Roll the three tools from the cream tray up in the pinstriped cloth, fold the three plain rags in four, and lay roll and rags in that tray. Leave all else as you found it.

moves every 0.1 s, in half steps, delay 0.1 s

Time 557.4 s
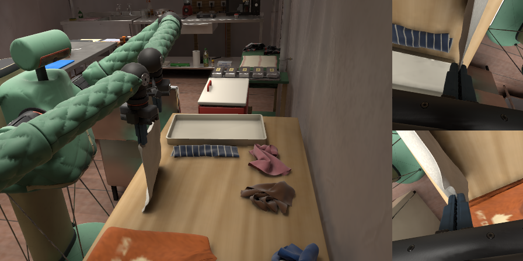C527 R456626473500600499590500457002e384589372 L461626537502598521400500509002e464560651

R548528498 L549528497
R548528498e529500512 L548528498
R547528497 L545528499
R545526499 L543528499
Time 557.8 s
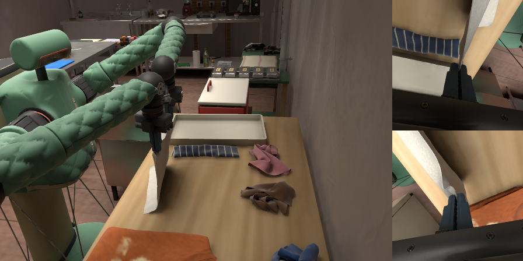C527 R465632472499600499590500457002e388589373 L471632536502598521400500509002e466564650

R543530499 L544530497
R545530499 L547532497e517528486
R547530497 L547532497e517526486
R544530497 L545530499e517528486
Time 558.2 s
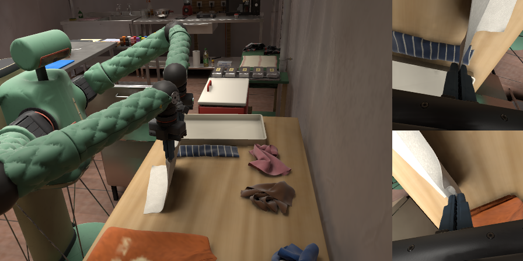C527 R477640471500600499590500457002e395591376 L483640535502598521400500509002e470570648

R544532497 L544532500
R544532497 L543532499
R544530497e534506515 L544530497
R545530499e536504517 L544530497
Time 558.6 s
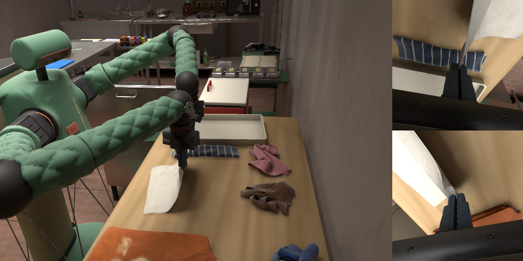C527 R487648470500600499590500457002e401592378 L493648534502598521400500509002e473576647

R545530499e536508517 L545530499
R543530499 L543532499
R545530499 L545532499
R544528497 L544528497
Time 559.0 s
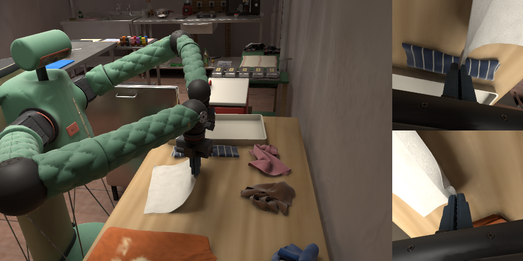C527 R497655469500600499590500457002e407594381 L503655533502598521400500509002e476581644

R541526498 L540528499
R531522500 L533522498
R523514501 L523516501
R513508500e519504511 L513508500
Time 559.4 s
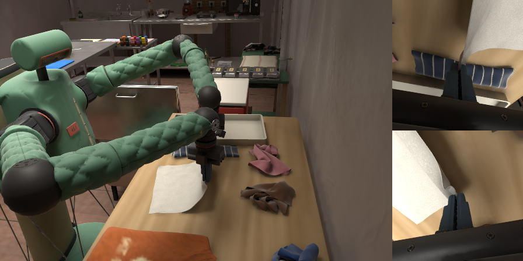C527 R505661468500600499590500457002e412596383 L511661532502598521400500509002e477585642

R504502501e514500509 L504502501
hold
hold
hold
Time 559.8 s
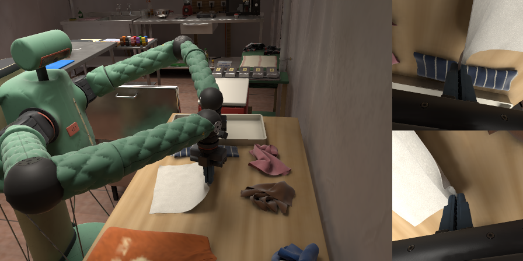C527 R506662468500600499590500457002e412595384 L511662532502598521400500509002e478586642

hold
hold
hold
R499498502
hold
R499496502
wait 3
R493494502500498497500 L493494502
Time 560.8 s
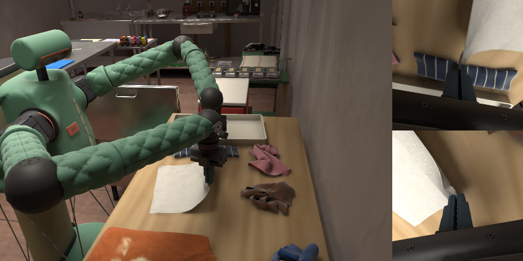C527 R506662468500600499590500457002e412596384 L511662532502598521400500509002e478586642

R486490501 L486490501500500497500
R474484499499498494500 L472486500498498493500e497488497
R467482499499496492500 L460484501498498490500
R459480499500496487500 L450482500496498489500
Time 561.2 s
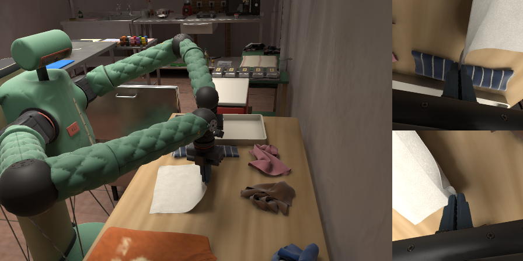C527 R502660468503600499591497459002e410596382 L508660532505598520400504508002e477583643

R453484500499496486500 L446484499495498488500
R452490499499496486500 L443490499496498486500
R454496498499496489500 L445496501497498487500
R453502500500494487500e463512479 L444502498496498486500
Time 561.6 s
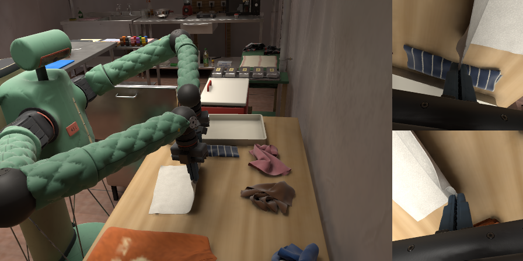C527 R491658467515599499591486462002e398598375 L494658532516597517401515506002e474578646

R452508499499494486500 L444508498495498488500
R450510497499496486500 L442512501496498489500
R452514499500496487500 L445516501497498487500e500494487
R454518498499496489500 L446518499496498486500e501494483
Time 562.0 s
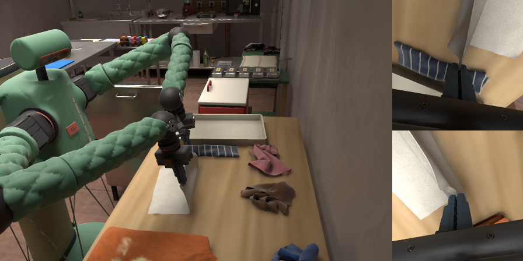C527 R481660467525597499591477465002e388602370 L483661531525596514403524504002e473575645

R454522498497496487500 L447520498495498488500e504500483
R457524501497496487500 L450524500496498489500
R460528501499496489500 L452528502498498490500
R460532501499496489500 L453534500498498490500
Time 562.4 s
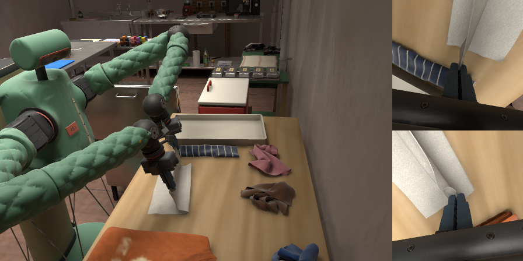C527 R472666466533594499589468468002e379607366 L472666531533594512406533502002e474574642

R459534499499496489500 L454536498496498489500
R462536499501496490500 L456536500498498490500
R464536499501498493500 L457536501498498493500
R469536500499498494500 L463536501497500495500
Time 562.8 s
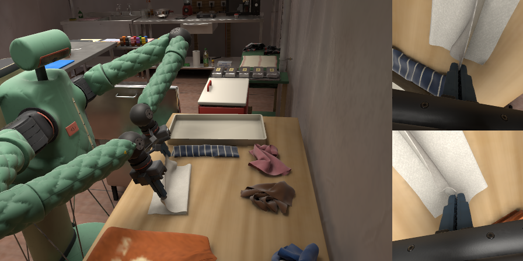C527 R464675465540592500588462470002e371614363 L463675530539591511408540500002e476577635

R476532501499498494500 L470532501498500496500e510516472
R480522502 L479522501
R487510500 L486512501
R494502501
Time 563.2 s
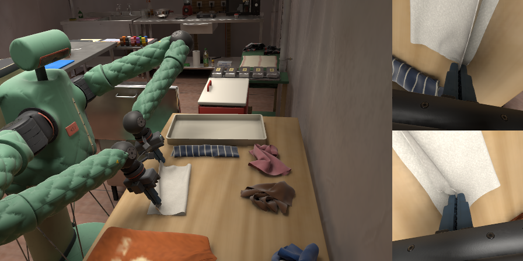C527 R460680465542591500587460471002e367617362 L458680530541591510409541499002e477579631

R497500503498500499500 L497500503498500499500
hold
hold
hold
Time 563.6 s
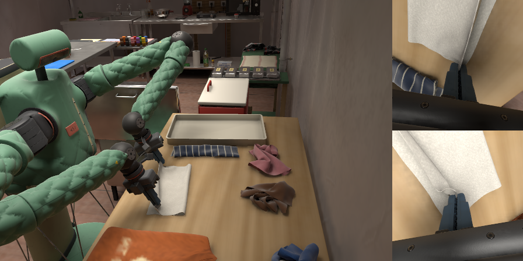C527 R460681465542591500587459471002e367617362 L458681530541590510409542499002e477579631

hold
Re503494500 L496498502
R496500502500500503500 L496500502501500498500
R493502502501500506500 L495504503
R490506502499500507500 L493508502
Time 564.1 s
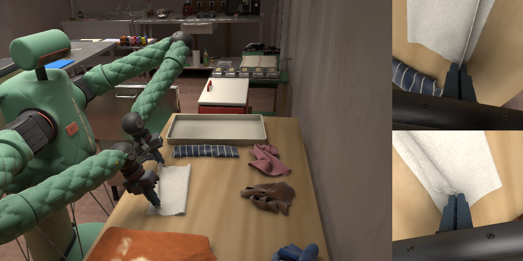C527 R460682465540591500588461471002e367617362 L458681530542590511409542499002e477579630

R490506502498500509500 L493508502
R492506501499500510500 L493508502
R492504501 L493506502
R494502501500500503500 L495502503
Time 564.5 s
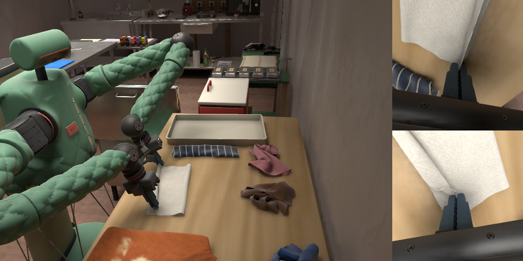C527 R458683465535594500590467471002e369616362 L456684530542590511409542499002e478580629

hold
hold
hold
R499496502500500500510 L499498502500500500510
hold
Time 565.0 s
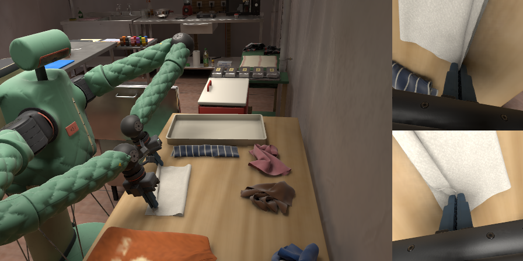C527 R458684465534594500590467471002e369616362 L456684530542590511409542499002e478580629

hold
hold
hold
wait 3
R493488502499500504500 L492490504
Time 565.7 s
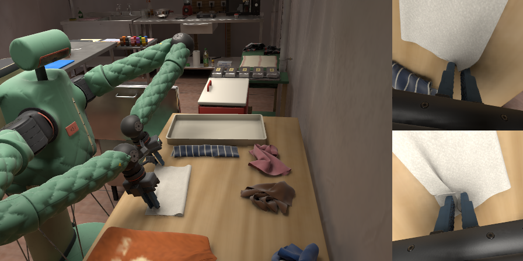C527 R458684465534594500590467471012e369617362 L456684530542590511409542499012e478580629

R489476501499500507500 L485478506
R487462500500504513500 L484464510497500503500
R488454495502512517506 L487454515496502507506
R495452493503520515500 L501446524495502512500e483484564
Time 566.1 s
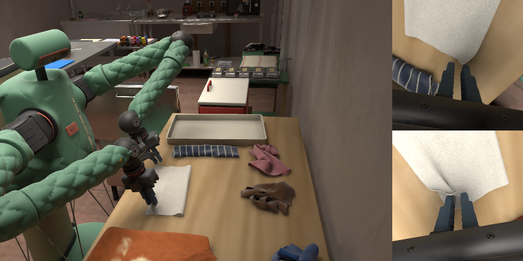C527 R456678465527596500591474469012e369615363 L454679531540591510409541499012e477578631

R501456490504528514511e509480505 L513442531493502518511e480492587
R505464488505532512500e510482503 L519446537492502519500
R509468489507532514505e515482507 L524450540491502521505
R509474489505532512500e515490504 L525458539492504522500
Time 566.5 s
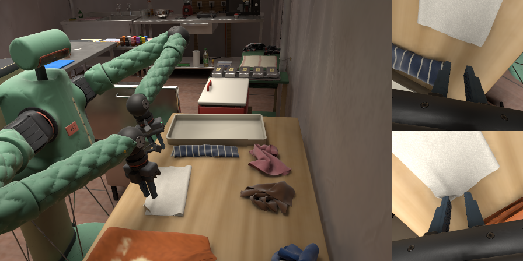C527 R457669462516599499584486447028e371610363 L458666539527596503404527499028e471576654

R509476489505532512500e516492506 L523462538493504520500
R509480489504532508500 L519464537496504515500
R509482492502534504500 L516470537499504510500
R508482494502534504500 L515470536501504508500
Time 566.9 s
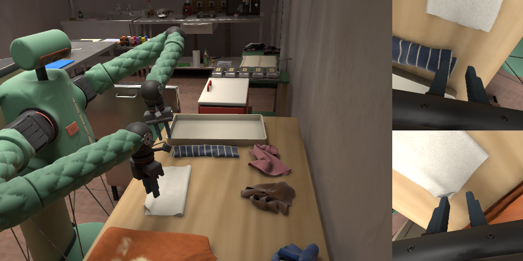C527 R459665459509600499568493427028e372609364 L463659547515599499401515502028e466579670

R509482492502534504500 L515470536502502507500
R511484493502534504500 L515472536501502506500
R509486495501534506500 L515474536499504507500
R508488496501534506500 L513478537501504508500
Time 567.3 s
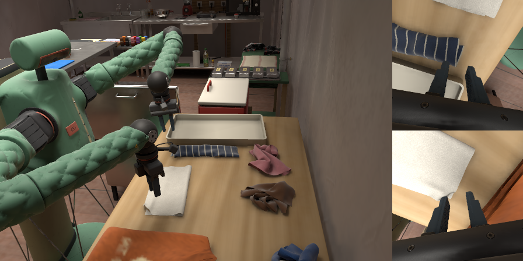C527 R462662457505600499548496412028e374607365 L466653554510600499401510504028e461581680

R508488496502534504500e513488506 L512480536501504508500e485506527
R509490495502534504500 L512482533499504507500
R509490495502534504500 L509482533501504506500
R507492498500530503500 L508490530501504506500
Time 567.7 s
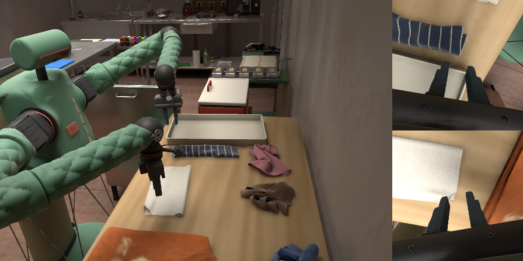C527 R464661456502600499527499404028e375606365 L469650561504600499400504507028e458581685

R506494499500526503500 L505492525501502506500
R504496501500518503500 L503496518501502506500
R503496500502510501500 L501496511
R500496500500504500500 L499498507
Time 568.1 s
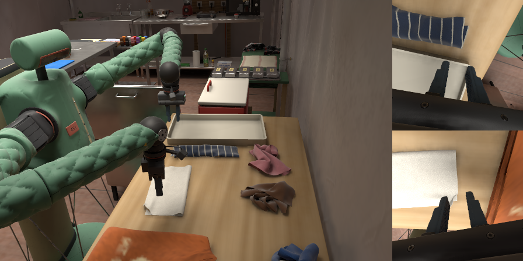C527 R465660456500600500510500401028e377605366 L470649565500600500400500509028e456584690

R499498502500502500500
hold
R497496503
hold
hold
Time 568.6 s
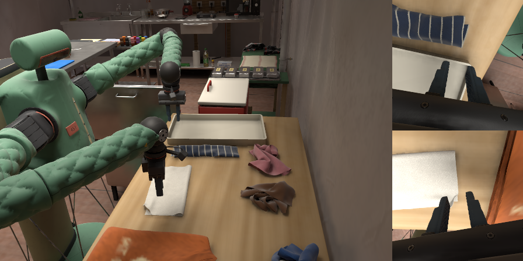C527 R466660456500600500509500400028e377605366 L470649566500600500400500509028e456584691

R497504503
R496510507500504500500
R495522512500508500500
R496534515498510499500e517500504
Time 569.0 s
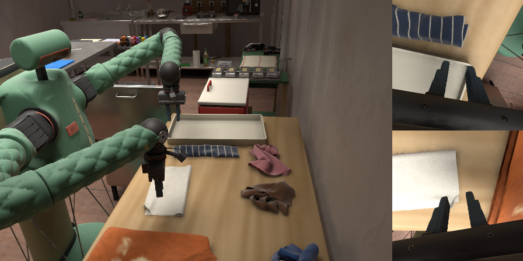C527 R465663457500600500506500400028e378606366 L470649566500600500400500509028e456584691

R494544516498512499500e519500505
R494550516500514500497
R496552515501514498500
R497552510501512498500
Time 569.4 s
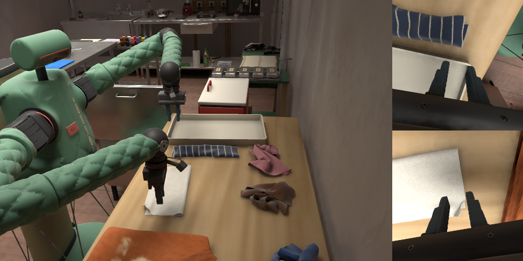C527 R465675460500600500496500400025e380608366 L470649566500600500400500509028e456584691

R498546506
R498542506
R499528504
R499516502
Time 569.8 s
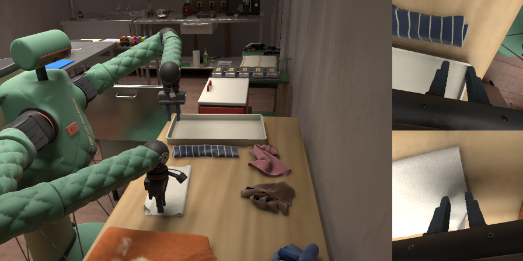C527 R464684461500600500493500400025e382611367 L470649566500600500400500509028e456584691

R499504502
hold
hold
R499498502
R499502502
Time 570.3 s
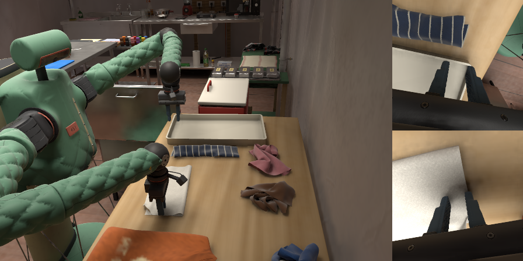C527 R464685461500600500493500400025e382611366 L470649566500600500400500509028e456584691

R499504502
R497504503
R497504503
R499504502
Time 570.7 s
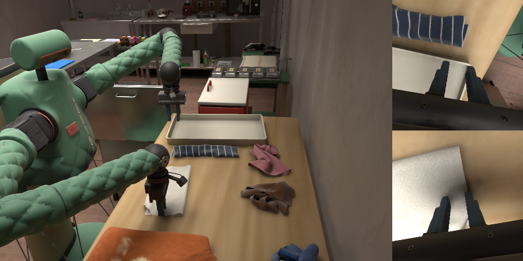C527 R465686461501600500493500400025e382611366 L470649566500600500400500509028e456584691

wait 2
R497504503500500500495
hold
R499504504500500500490
hold
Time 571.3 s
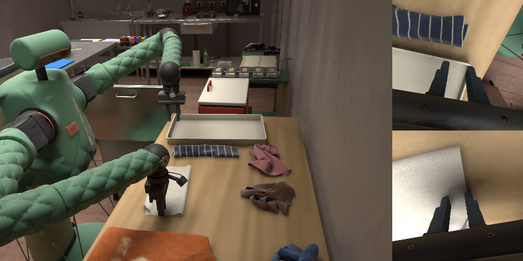C527 R465686461500600500493500400016e383611367 L470649566500600500400500509028e456584691

R498502506500500500494
hold
R498502506500500500496
hold
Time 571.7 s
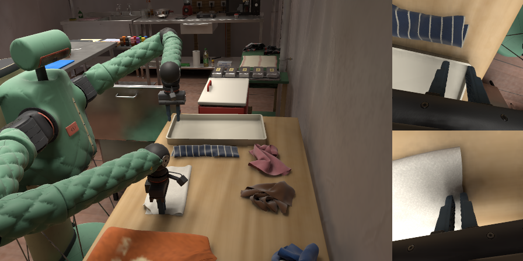C527 R465686461500600499493499400004e384611367 L470649566500600500400500509028e456584691

R499504504500500500495
R499504504
hold
R497502503
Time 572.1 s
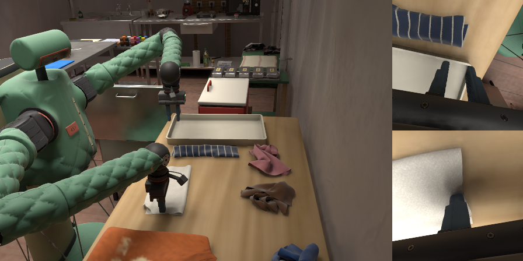C527 R465686462500600499493499400000e384611367 L470649566500600500400500509028e456584691

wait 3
R497504503
hold
hold
R499492502
R497486503503500500510
R498478506
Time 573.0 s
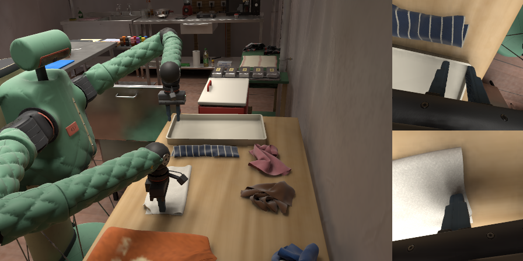C527 R465685462500600500493500400000e384611367 L470649566500600500400500509028e456584691

R498470512502500501530
R502466533
R505470554500500500522
R505478569e568470534
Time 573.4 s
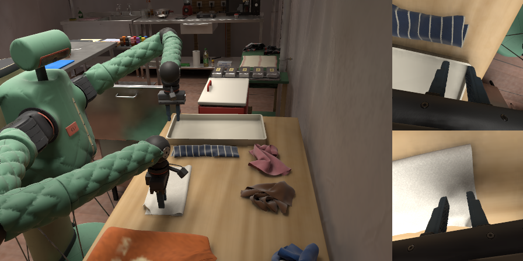C527 R465679468500600501494501400051e389608369 L470649566500600500400500509028e455584691

R507486573 L499498502
R507492576
R505500575
R504510571e573484543
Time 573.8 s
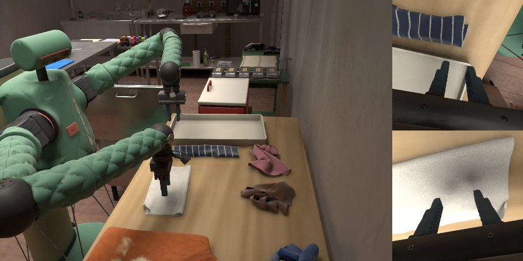C527 R467678484500600500493500400052e403603377 L470649566500600500400500509028e456584690

R503516565
R504520542
R499524520
R498522506
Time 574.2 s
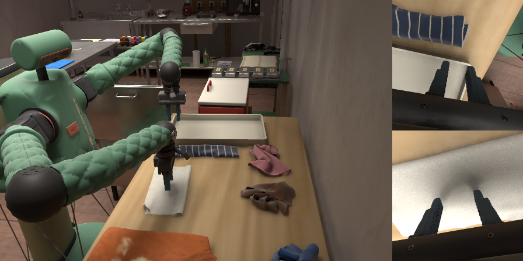C527 R468683493500600500493500400052e413602383 L470649566500600500400500509028e456584690

R499518502
R499508502
hold
hold
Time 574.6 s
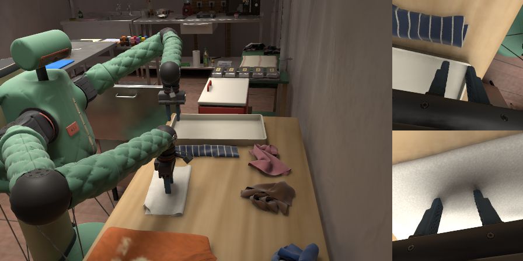C527 R468686493500600501494501400052e414603383 L470649566500600500400500509028e456584690

hold
R499500502
R499502502
R499504502
R499504502
hold
R499504502500500500493
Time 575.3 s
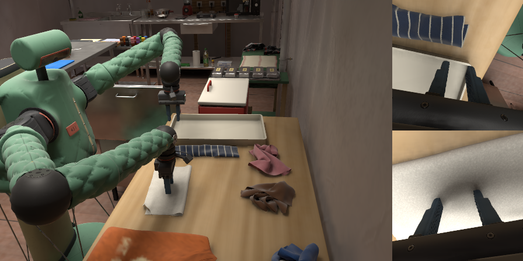C527 R468686493500600500494500400052e414603383 L470649566500600500400500509028e456584690

hold
hold
hold
R497504500500500500495
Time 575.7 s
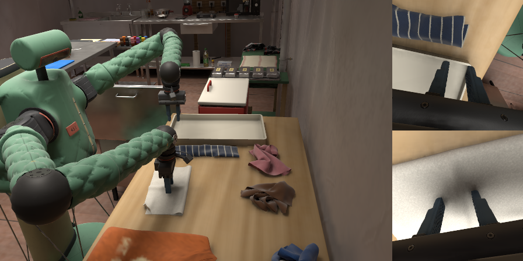C527 R468686493500600500494500400045e414603383 L470649566500600500400500509028e456584690

hold
R499504502501500498495
hold
R497504500500500500494
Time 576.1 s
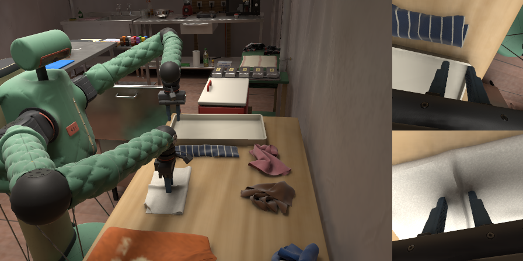C527 R468686493501600500494501400036e414603383 L470649566500600500400500509028e456584690

hold
R497504503502500501495
hold
R499504502500500500495
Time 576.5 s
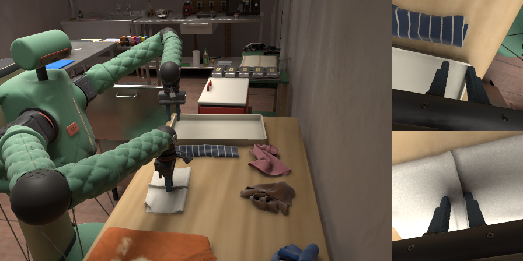C527 R468686493500600501494501400025e414603383 L470649566500600500400500509028e456584690

hold
R499504502500500500494
hold
R497504500500500500495
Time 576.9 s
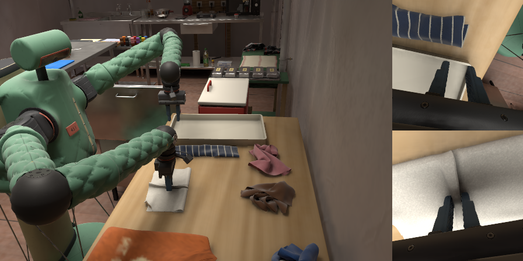C527 R468686493500600500494500400015e414603383 L470649566500600500400500509028e456584690

hold
R497504503500500500494
hold
hold
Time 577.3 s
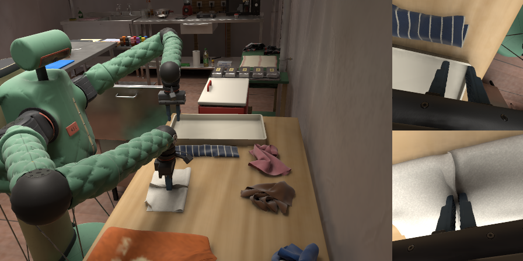C527 R468686493500600500494500400009e414603383 L470649566500600500400500509028e456584690

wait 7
R499494502
R499488502
R497476500
R496460502
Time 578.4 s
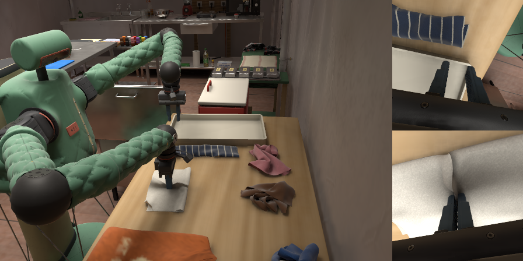C527 R468684493500600500494500400004e413603383 L470649566500600500400500509028e456584690

R496448502
R497442500
R498440499e495476503
R498442499e493476499
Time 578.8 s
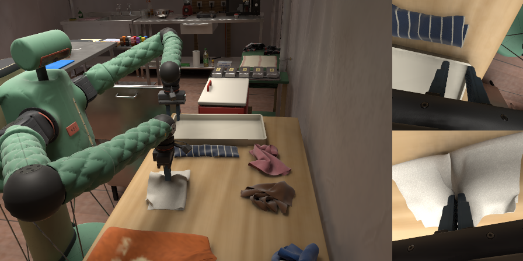C527 R468672493500600500494500400004e411598382 L470649566500600500400500509028e456584690

R498442499e494480501
R498442496e493482499
R496442492e488484495
R497444487e487484497
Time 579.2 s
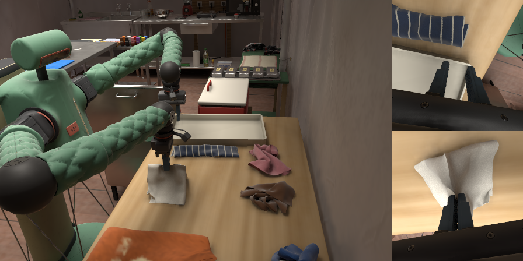C527 R468660492500600501494501400004e407594381 L470649566500600500400500509028e456584690

R497444485500500500500
R497444482
R495450481
R497456482
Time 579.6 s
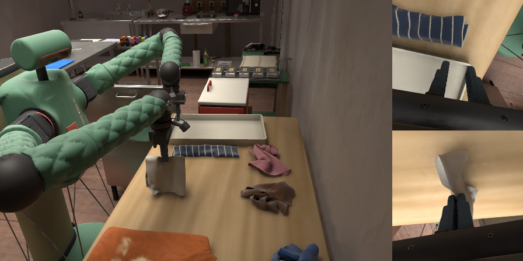C527 R467649487500600501494501400004e402591379 L470649565500600500400500509028e456584690

R497470487
R498480493
hold
hold
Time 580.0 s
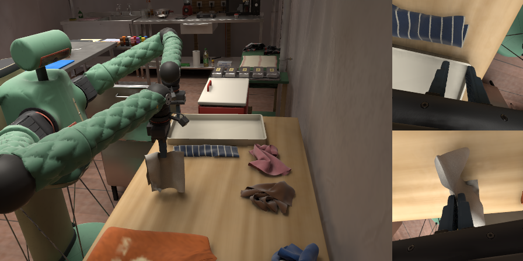C527 R467645485500600501494501400004e400591378 L470649565500600500400500509028e456584690

hold
hold
hold
hold
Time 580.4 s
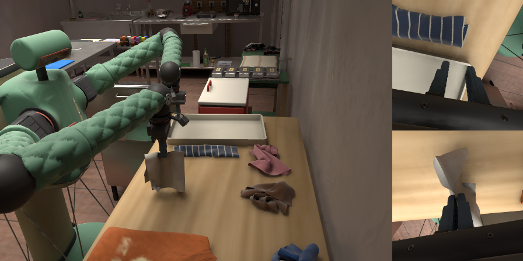C527 R467645485500600501494501400004e400591378 L470649565500600500400500509028e456584690

hold
hold
hold
hold
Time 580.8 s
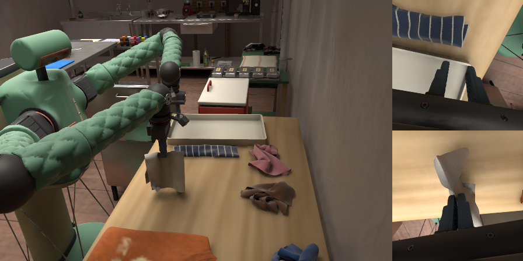C527 R467645485500600501494501400004e400591378 L470649565500600500400500509028e456584690

hold
hold
hold
hold
